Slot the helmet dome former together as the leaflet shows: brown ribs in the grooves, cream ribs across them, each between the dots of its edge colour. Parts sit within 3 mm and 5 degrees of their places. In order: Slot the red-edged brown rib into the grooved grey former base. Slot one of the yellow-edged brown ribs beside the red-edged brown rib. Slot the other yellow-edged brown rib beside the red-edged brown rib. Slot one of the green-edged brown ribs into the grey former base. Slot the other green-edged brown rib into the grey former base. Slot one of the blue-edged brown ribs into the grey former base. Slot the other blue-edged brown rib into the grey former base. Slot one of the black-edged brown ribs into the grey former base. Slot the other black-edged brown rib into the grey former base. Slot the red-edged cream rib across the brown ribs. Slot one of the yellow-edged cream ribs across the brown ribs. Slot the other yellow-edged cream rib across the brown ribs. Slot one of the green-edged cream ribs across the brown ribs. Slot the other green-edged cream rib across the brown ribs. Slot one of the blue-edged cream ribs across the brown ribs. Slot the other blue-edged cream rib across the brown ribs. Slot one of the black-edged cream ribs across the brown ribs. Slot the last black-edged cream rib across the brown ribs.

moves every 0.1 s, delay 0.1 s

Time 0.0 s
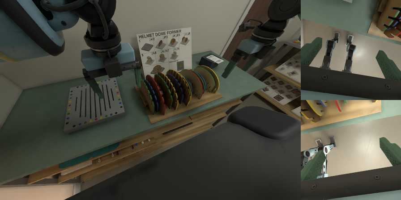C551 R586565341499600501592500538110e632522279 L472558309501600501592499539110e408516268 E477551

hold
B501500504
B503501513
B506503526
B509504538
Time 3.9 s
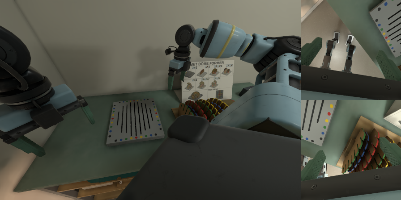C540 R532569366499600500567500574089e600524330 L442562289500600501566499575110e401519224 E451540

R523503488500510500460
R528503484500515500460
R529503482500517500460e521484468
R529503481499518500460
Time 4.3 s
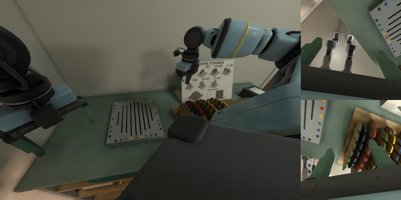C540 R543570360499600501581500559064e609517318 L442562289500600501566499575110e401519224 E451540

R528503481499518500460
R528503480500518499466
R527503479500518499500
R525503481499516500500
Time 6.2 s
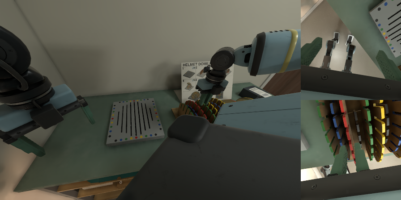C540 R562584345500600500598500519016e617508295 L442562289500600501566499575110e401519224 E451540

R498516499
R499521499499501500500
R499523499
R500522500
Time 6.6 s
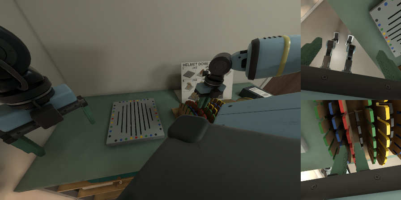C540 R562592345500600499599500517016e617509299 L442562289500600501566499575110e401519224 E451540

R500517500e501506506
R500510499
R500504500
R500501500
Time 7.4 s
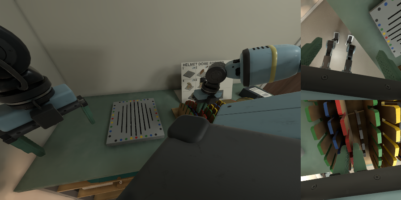C540 R562598345500600499599500517006e617511301 L442562289500600501566499575110e401519224 E451540

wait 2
R500496500
R500489500
R500478500
R500468500
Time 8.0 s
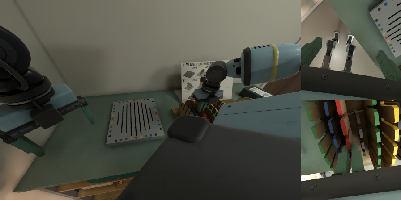C540 R562595345500600499599500517005e617510298 L442562289500600501566499575110e401519224 E451540

R499458500
R499451501
R499450501e502495488
R498454501
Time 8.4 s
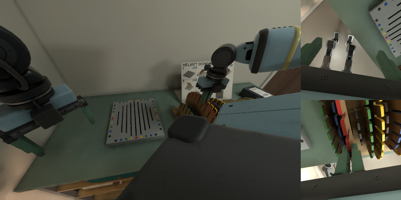C540 R562576345500600499599500517005e617506293 L442562289500600501566499575110e401519224 E451540

R493462501
R485471502
R475483504
R467494505
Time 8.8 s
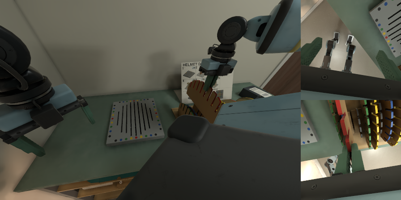C540 R555560345500600499599500517005e614504296 L442562289500600501566499575110e401519224 E451540

R458502506501500500500
R451506507
R448510508501500501500
R449513508501500501500
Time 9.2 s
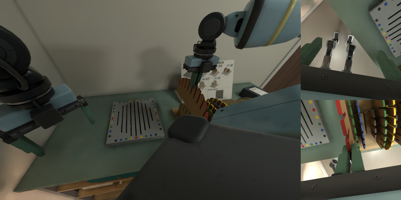C540 R538562348500600500599500517005e604503313 L442562289500600501566499575110e401519224 E451540

R451514507e466505540
R453512506501500501500e464501534
R452512507502500501500
R449513507
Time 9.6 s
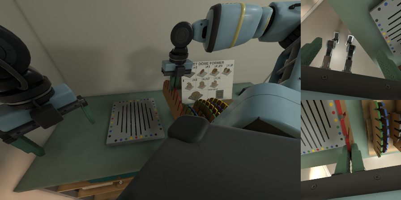C540 R518567351500600501599500517005e588502327 L442562289500600501566499575110e401519224 E451540

R447514507
R447514508501500501500
R447514508
R447514507502500500500e447504515
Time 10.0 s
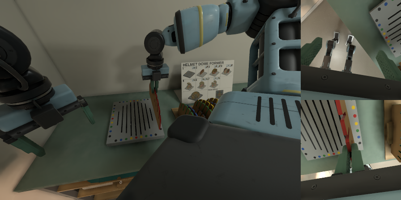C540 R496574354500600502599500516005e564496334 L442562289500600501566499575110e401519224 E451540

R450515506e454516518
R457516506e462521517
R468517505e473521514
R479519503e482520512
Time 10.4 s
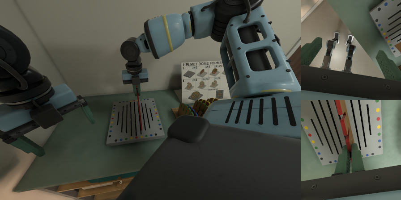C540 R475581357500600503599499516005e547503341 L442562289500600501566499575110e401519224 E451540

R489517502e491515508
R496512501
R500507500
hold
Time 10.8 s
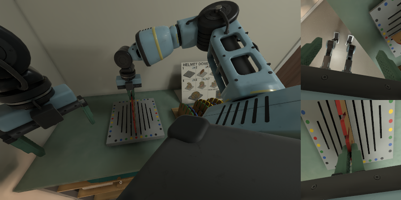C540 R472586357500600503599500516005e544508344 L442562289500600501566499575110e401519224 E451540

hold
hold
R500501500
R500503500499500501500
R501505500
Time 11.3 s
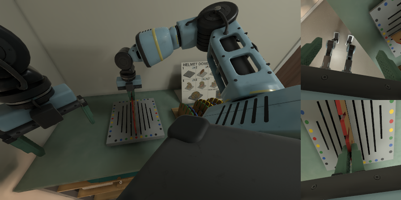C540 R472588357499600503599501516005e544508344 L442562289500600501566499575110e401519224 E451540

R501506501
R501506501500501500500
R500505500
R500505500
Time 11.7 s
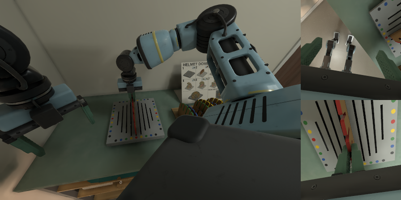C540 R472590357499600502599501515005e544509344 L442562289500600501566499575110e401519224 E451540

R500505499
R500504498
R500502497
R501501496
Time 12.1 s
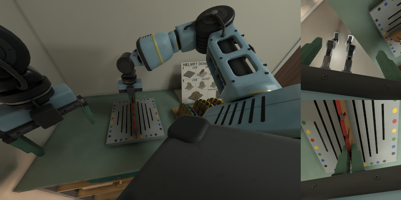C540 R472592356499600503599501515005e544510345 L442562289500600501566499575110e401519224 E451540

R501502497499500500500
R500503500498500500500
R500505501497500500500
R500505501497500500500
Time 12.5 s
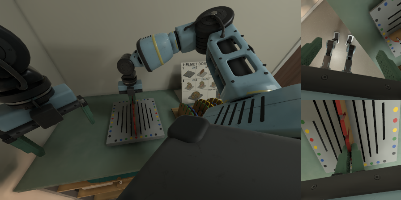C540 R472593356499600501599501515005e544510345 L442562289500600501566499575110e401519224 E451540

R500505501
R499505500498500500500
R499505500
R500504500
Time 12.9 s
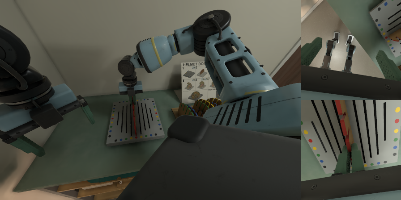C540 R472596357499600499599501515005e543512346 L442562289500600501566499575110e401519224 E451540

R500503500
R500502500
hold
hold
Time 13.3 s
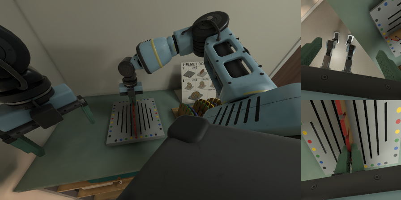C540 R472596357499600499599501515005e543513346 L442562289500600501566499575110e401519224 E451540

R500501500500500500510
R500501500500500500507
R500500500
hold
R500498500500500500503
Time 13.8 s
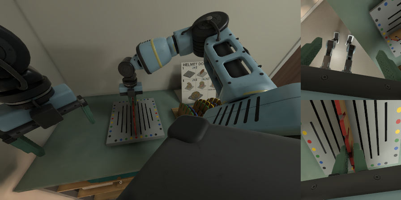C540 R472597357499600499599501515013e543513346 L442562289500600501566499575110e401519224 E451540

R500494500
R501488500
R505480500
R513477499
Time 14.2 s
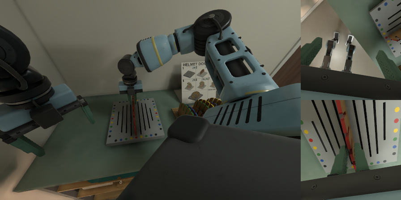C540 R473592357499600499599501515015e545511345 L442562289500600501566499575110e401519224 E451540

R523482498
R534489497
R545495497
R552499496
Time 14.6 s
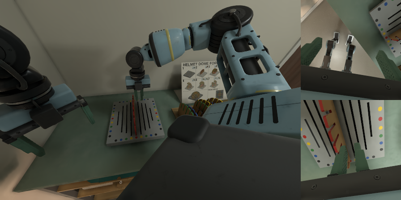C540 R487586356499600499599502515015e561510344 L442562289500600501566499575110e401519224 E451540

R555500496
R555500495
R554500495500499499500e557545490
R551500496e552562489
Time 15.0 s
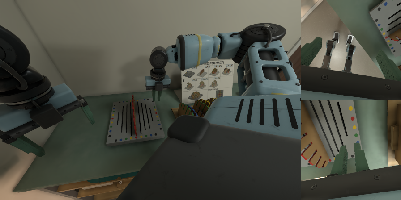C540 R510586354498600499599502516015e586524340 L442562289500600501566499575110e401519224 E451540

R547500496
R542501496500499499500
R539500497e518568483
R538500497e513551481
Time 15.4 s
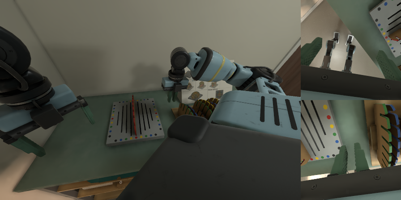C540 R528586352498600499599502517015e600556333 L442562289500600501566499575110e401519224 E451540

R537501497e516529479
R536501498e521511477
R537500498e525501474
R538499497e525498472
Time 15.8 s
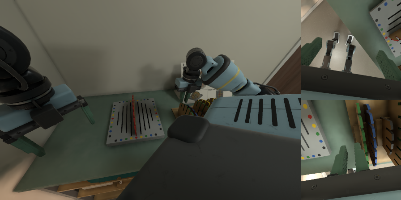C540 R544587351498600499599502517015e608565323 L442562289500600501566499575110e401519224 E451540

R540499497e524497470
R547500497e525498464
R552500496e526498458
R550501496500499500500e524491458
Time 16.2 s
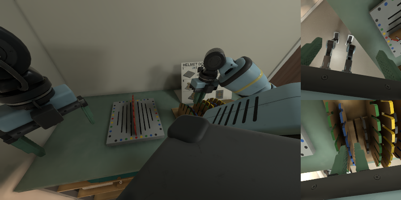C540 R564586349499600499599501516015e619564307 L442562289500600501566499575110e401519224 E451540

R544502497e520486462
R535504497e515486468
R525506498e510488476
R514508499e506493485
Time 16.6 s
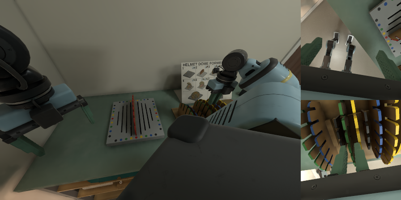C540 R579588348499600499598501518015e626559293 L442562289500600501566499575110e401519224 E451540

R506507500
hold
hold
R500501500
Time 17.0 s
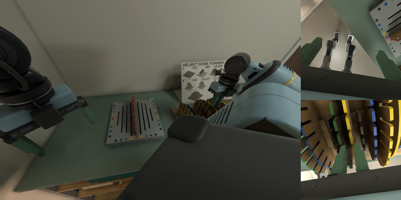C540 R581590348499600499598501517015e627558291 L442562289500600501566499575110e401519224 E451540

L500498500
R500501500e500497500 L500495500e499504501
Re501493499 L501490500e500503503
R500501500e502490498 L501486500e501498502
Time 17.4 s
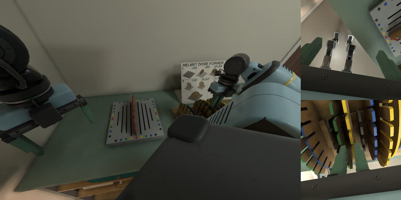C540 R580593349499600499598501517015e626560292 L441562290500600501566499575110e400523226 E451540

Re502487497 L500483500501500501500e502492501
Re503487498 L500483500e504490499
R500500499e503485498 L501479500e505485498
Re503484499 L501481500e506484498
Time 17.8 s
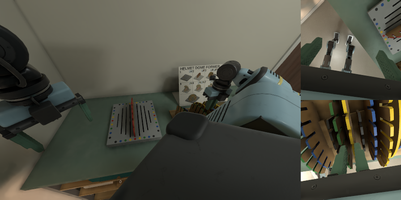C540 R577601351499600499598501517015e624563293 L438562292499600502566499575110e399526228 E451540

Re503485500 L500482500e506485497
R500500500e503486500 L500483500e507485497
R500499500e503488501 L500485500e507487497
Re503490501 L500490500e506491497
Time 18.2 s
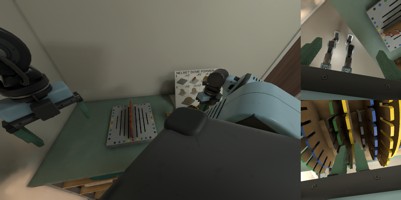C540 R572611356499600499598501517015e621566297 L433564296499600502566499575110e397529231 E451540

R500499500 L499495500499500499500e504496498
Le502500500
L500501501
L500500501
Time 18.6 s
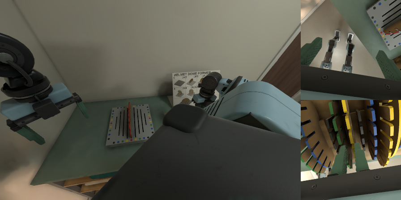C540 R570614357500600499598501517015e620567299 L431567298500600501566499575110e396532232 E451540

hold
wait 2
E500495
R500500500 E500484
E500475
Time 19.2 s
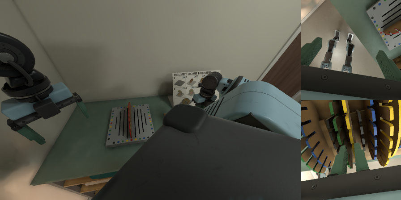C540 R570614357499600499598501517015e620568299 L431566298500600501566499575110e397532232 E451540

E500477
hold
hold
hold
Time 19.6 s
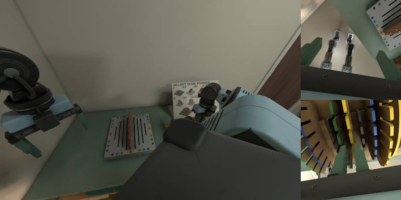C535 R570615356499600499598501517015e620569298 L431568297500600501566499575110e396534231 E451535

hold
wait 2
R501502500
R502504500501501499500
R503509499
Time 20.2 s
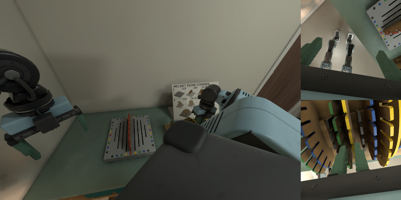C535 R571616356500600500599500517015e620569298 L431568297500600501566499575110e396534231 E451534

R502514499501501500500
R501516500500501500500
R500514501e499508498
R500510500e498511498
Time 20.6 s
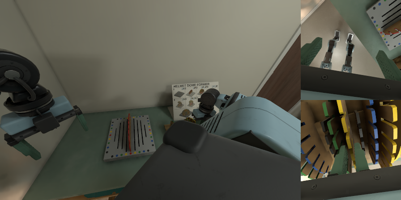C535 R571622356500600500599500516015e620571297 L431568297500600501566499575110e396534231 E451534

R500506500e498511497
hold
hold
hold
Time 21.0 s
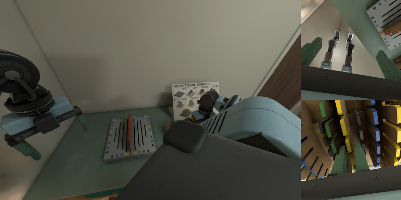C535 R572624356500600500599500516015e619574296 L431568297500600501566499575110e397534231 E451534

R500501500500500500484
hold
R500500500
hold
